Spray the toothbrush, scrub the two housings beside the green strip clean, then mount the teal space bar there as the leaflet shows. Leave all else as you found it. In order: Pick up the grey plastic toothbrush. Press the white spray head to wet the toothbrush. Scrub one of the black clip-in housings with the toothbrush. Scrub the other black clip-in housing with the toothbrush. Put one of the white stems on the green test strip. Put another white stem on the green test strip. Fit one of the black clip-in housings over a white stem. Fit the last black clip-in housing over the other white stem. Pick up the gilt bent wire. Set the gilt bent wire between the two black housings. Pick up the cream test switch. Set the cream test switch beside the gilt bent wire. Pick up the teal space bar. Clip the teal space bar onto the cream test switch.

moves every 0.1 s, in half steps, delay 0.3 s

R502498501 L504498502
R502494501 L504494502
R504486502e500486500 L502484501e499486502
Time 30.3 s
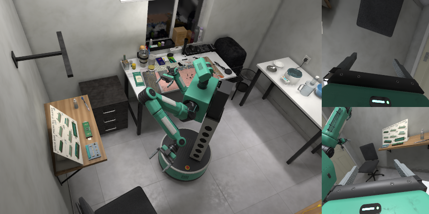C549 R541870633448507415417519552110e626939665 L530843419431529434571508430110e510783511

R504472502e503472497 L502470501e499472502
R504460500e501460498 L504458502e499460502
R503450499e494456504 L504450500e499456506
R502446501e490454507 L504446502e500456509
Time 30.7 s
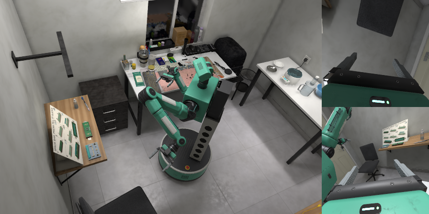C549 R541868633448507415417519552110e625938666 L530841419431529434570508430110e510782512

R501450503e494456504 L502448501e499456506
R504456502e500458500 L502454501e499458502
R504456500e500458500 L504454502e499458502
R504456502e500458500 L504456502e499458502
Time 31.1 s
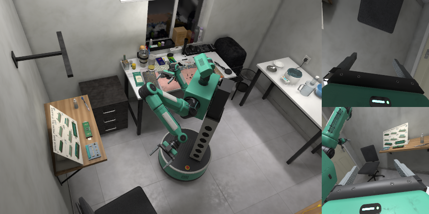C549 R541857633448507415417519552110e624929666 L530830419431529434571508430110e510773512

R502458501e501458498 L504458502e499458502
R502458501e501458498 L502458501e499458502
R502456501e500458500 L503454499e499458502
R504456502e500458500 L504454500e499458502
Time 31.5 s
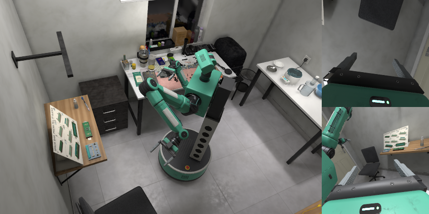C549 R542847633448507415417519552110e624919666 L530821419431529434570508429110e510763513

R504458502e500460500 L504458502e499460502
R504464502e506462496 L504464502e498462499
R502476501e512466492 L504474502e498468495
R502490501 L504488502
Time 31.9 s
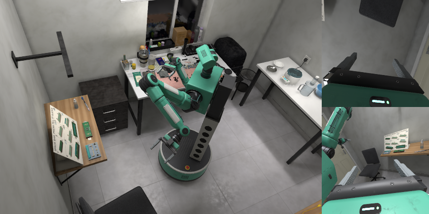C549 R541838633448507415417519552110e624910666 L530812419431529434571508430110e510754512

hold
hold
hold
hold
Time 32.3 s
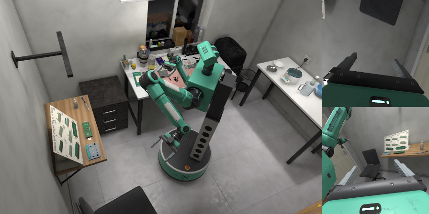C549 R541834633448507415417519552110e626903665 L530808419431529434571508430110e510747511

hold
B505503503
B514508509
B523514516
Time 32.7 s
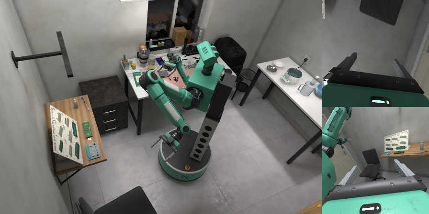C549 R541834633448507415417519552110e626904665 L530807419431529434571508430110e510748511

B532519522
B540524527
B546528531
R501498498 B551532535
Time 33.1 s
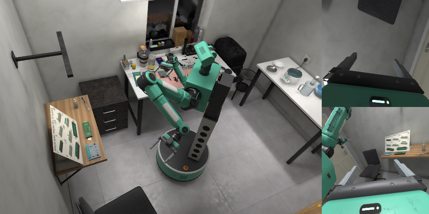C549 R532834629451507413415519550110e617904665 L528807415433529432573508432110e505748508

B555534537
B556535539
B556535539
B555534537
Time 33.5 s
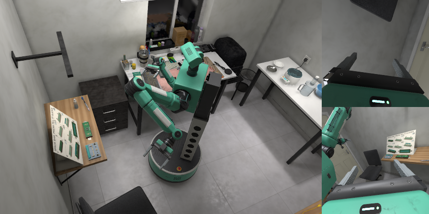C549 R503834616460507409411519541110e587904660 L520807402440529425579508439110e490748493

B552532535
B547529532
B540525528
B533521523
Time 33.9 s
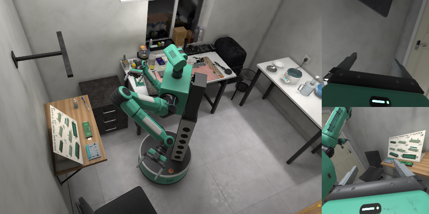C549 R471834596470507405407519530110e549904649 L512808385449529419586508449110e472748473

B525515517
B516509511
B507504505
hold
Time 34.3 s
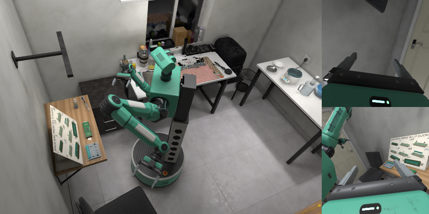C549 R451834580478507403404519523110e523904639 L509808373456529415589508456110e461748456

hold
hold
hold
L506490496496496498500
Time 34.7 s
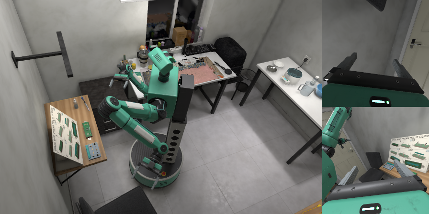C549 R448834578479507402404519522110e517904636 L509807372457529415590508457110e459747452

L518474495490492498495
L529456489484488497500
L539442482478482495497
L542436480475478493500
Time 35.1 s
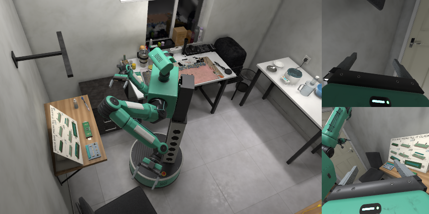C549 R448834577479507402404519522110e516904636 L510806371459528413591506459110e459748453

L543436482473478492497
L546436486475478491500
L549434489477476492496
L551418494476474494500
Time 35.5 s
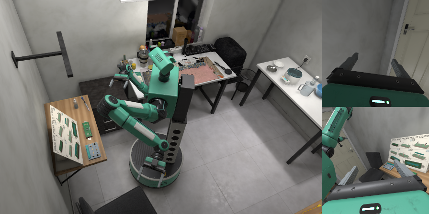C549 R448834577479507402404519522110e516904636 L517794367472514405596496471099e457749455

L546404501476474494500
L536400508475480493500
L526402510472484489497
L520404509471486487500
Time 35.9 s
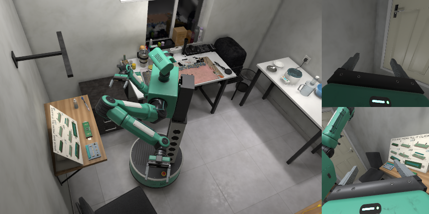C549 R448834577479507402404519522110e516904636 L527778364490499401599487490095e454751456

L517404512471488487500
L516398514471490487500
L514390517472490485497
L512386521472488485500
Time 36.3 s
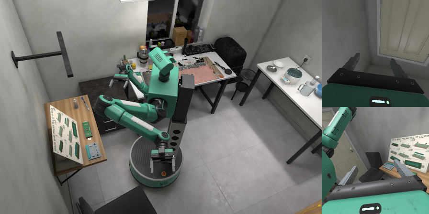C549 R448834577479507402404519522110e516904636 L532757366501479402597478505092e450754459

L509384524469488486500
L505386528469490486500
L503388532471490487497
L499390537471490487500
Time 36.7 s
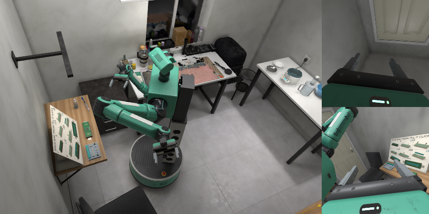C549 R448834577479507402404519522110e516904636 L534733370505459409594470519089e449757459

L494392541471490487500
L490396546470492489500
L486400551472494489497
L482402553472494489500
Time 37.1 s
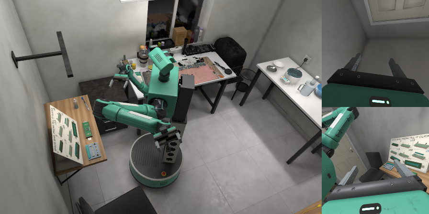C549 R448834577479507402404519522110e516904636 L533709377506439421588466533086e448759458

L480402559472494489500
L476404564472494489500
L472406566472496489500
L468412571470496489500
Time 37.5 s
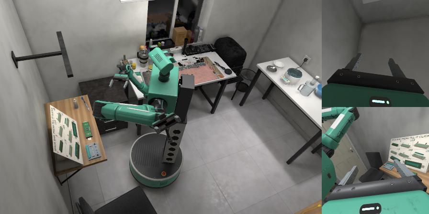C549 R448834577479507402404519522110e516904636 L529688387504424435583467544083e448760457

L467416573470494489496
L465420577472494489500
L463424578472494489500
L459430580472496489500
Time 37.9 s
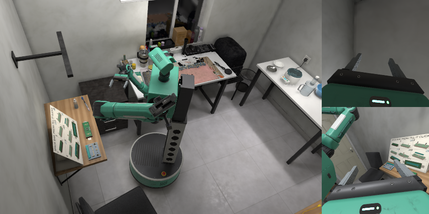C549 R448834577479507402404519522110e516904636 L522668402499412453579470554082e447760457

L458436582474498490500
L455440585474500490500
L452442586474500490496
L451448588475500491500
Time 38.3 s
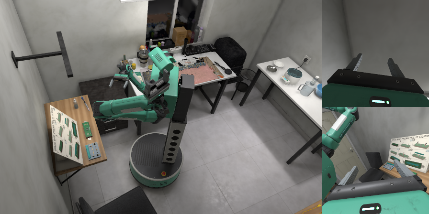C549 R448834577479507402404519522110e516904636 L513652418493404471574476562079e447761457

L448452591475500491500
L445458593474500490500
L445462593473502492500
L445466593475502493500
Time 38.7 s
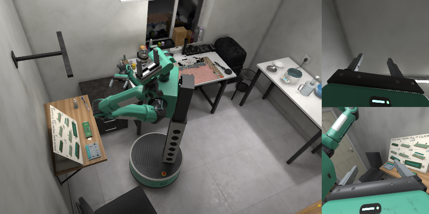C549 R448834577479507402404519522110e516904636 L501641437486402490573482566075e447760459

L444472595474500490496
L443478597474500490500
L444482595475500491500
L441486596475502491500
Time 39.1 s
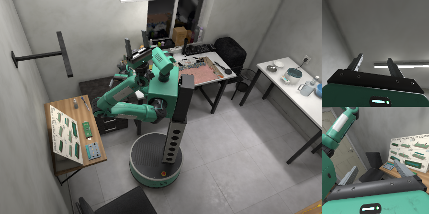C549 R448834577479507402404519522110e516904636 L488633457479403509572490568075e445760461

L441490596476504489500
L442496594478504490500
L442502594478504490496
L441508596478506490500
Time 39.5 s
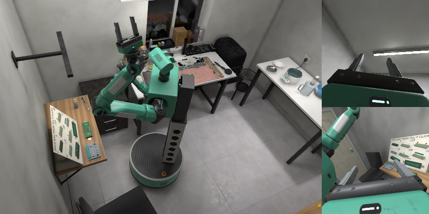C549 R448834577479507402404519522110e516904636 L474630478472408526572498569071e444761464

L440512594478506490500
L440516594478504490500
L440520594478504490500
L443524593478506490500
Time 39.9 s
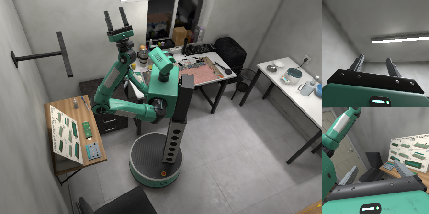C549 R448834577479507402404519522110e517904636 L460631498467415542575503566067e442761469

L444528591478506490496
L444532591478504490500
L443536588480504491496
L446540585481506489500
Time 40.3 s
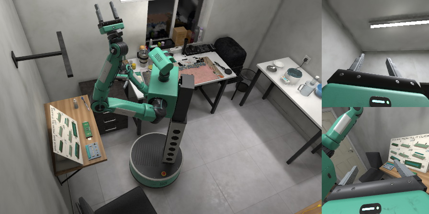C549 R448834577479507402404519522110e517904636 L446636518462426556578508562067e440763474

L446544585481506489500
L448548582483506490500
L448552582483506488500
L449556580483506488500
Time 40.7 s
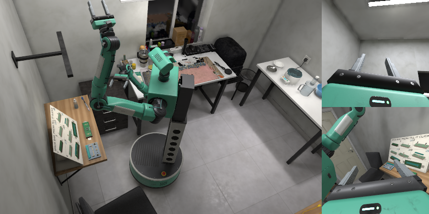C549 R448834578479507402404519522110e517904636 L433644537460439568581511558062e437766479

L451560579483506488497
L453564575483506488500
L454566573483506488500
L455570574483506488500
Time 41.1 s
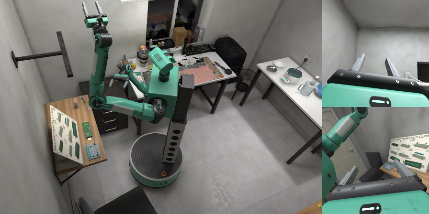C549 R448834578479507402404519522110e517904636 L421656555458451577584511553061e435771486

L456572572483506488497
L458574569483508490500
L460576565483506490500
L461580561485506489500
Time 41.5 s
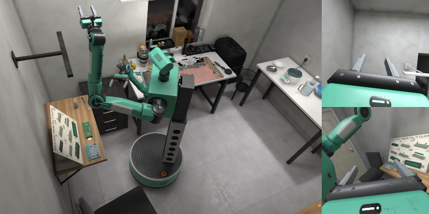C549 R448834578479507402404519522110e517904636 L410672572458465584587509548056e432777491

L462582560486506487497
L463584558486504487500
L469578554488504488500
L483550532493502492500
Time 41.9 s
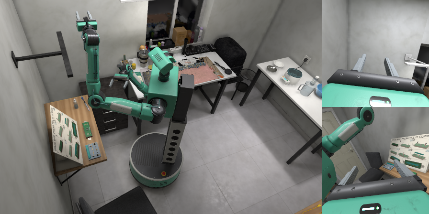C549 R448834578479507402404519522110e517904636 L400689586460479589590507542053e430783497

L496516509
hold
hold
hold
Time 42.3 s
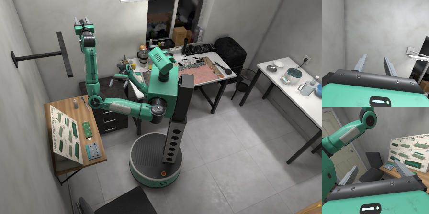C549 R448834578479507402404519522110e517904636 L394703596461488591592503540053e429790501

hold
L503498497
L506496496
hold
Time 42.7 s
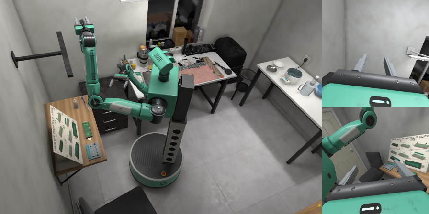C549 R448834578479507402404519522110e517904636 L394703595460488591592503540053e429790501

hold
hold
L488538521495502496500
L474578543490504489497
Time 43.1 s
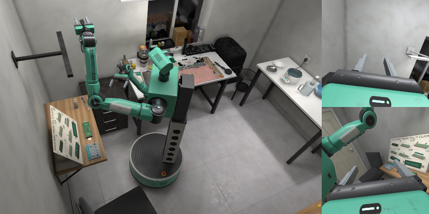C549 R448834578479507402404519522110e517904636 L394703595460488591592503540053e429790501

L468596551486506487500
L471596549486506487500
L474598543488504488500
L476600539488504488500
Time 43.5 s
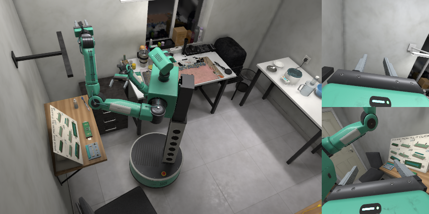C549 R448834578479507402404519522110e517904636 L390714601462495592592500538050e429794503

L475602537486506487500
L474604534486504487497
L475604531485500489500
L478602525484498491500
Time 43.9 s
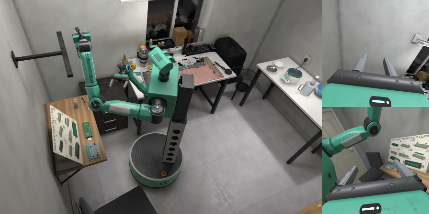C549 R448834578479507402404519522110e517904636 L384736611465507594594495535050e428803506

L479602521484498491500
L480604520484496491500
L479606517484496493500
L479608512484496493496
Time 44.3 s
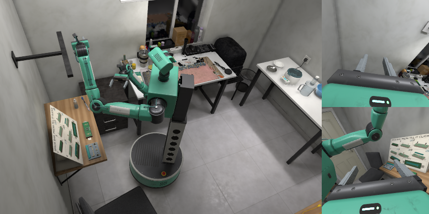C549 R448834578479507402404519522110e517904636 L378759618467520592593491535047e428812509

L481608509484496493500
L483608508484496493496e503528497
L484608506484496493500
L484608502484496491500
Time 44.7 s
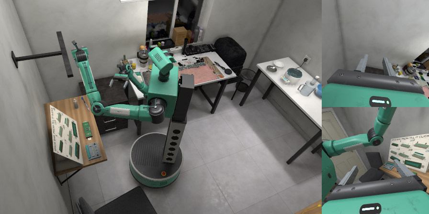C549 R448834578479507402404519522110e517904636 L373783621466533588591490539043e429821510

L487608499484496491500
L490606498484496493500
L491608496483496494500
L493612492481496494497
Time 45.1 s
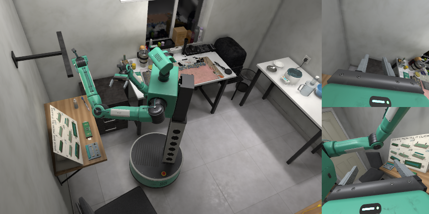C549 R448834578479507402404519522110e517904636 L369807623466545582590489543041e431828509

L492612488481496494500
L493612486483496494500
L497612483483496494500
L499610482482496496497e509526495
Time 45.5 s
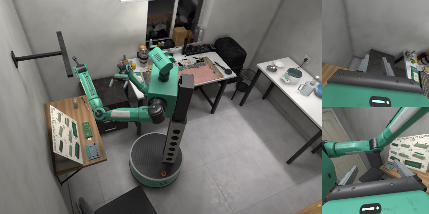C549 R448834578479507402404519522110e517904636 L366831622466558574588491547038e433835509

L499610478482498496500
L500610476483498494500
L501610474483496494500
L502608477482496496497
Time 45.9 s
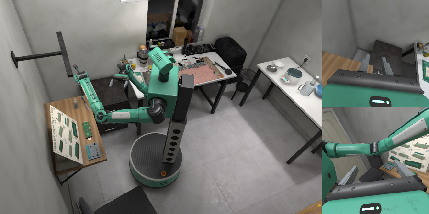C549 R448834578479507402404519522110e517904636 L365856619466568565586494551035e435843509

L502608477482496496500
L503602479482498496500
L503584484488498497500
L500562489495498498500
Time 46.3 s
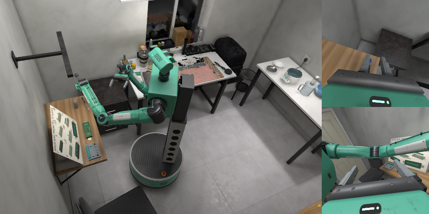C549 R448834578479507402404519522110e516904636 L365881613468577555585498553032e438849509

L501548494e507508510
L503538497
L503528497
L503516499
